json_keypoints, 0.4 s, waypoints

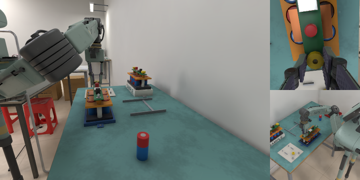R 564 91 129, 0 0 -100, -99 13 0, 25. Camera 550 -599 284, 29 91 -29, 96 -29 2
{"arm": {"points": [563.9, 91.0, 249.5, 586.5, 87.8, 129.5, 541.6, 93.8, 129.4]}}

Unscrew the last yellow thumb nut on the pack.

{"arm": {"points": [563.8, 90.7, 249.5, 577.4, 105.5, 129.5, 550.6, 76.1, 129.4]}}
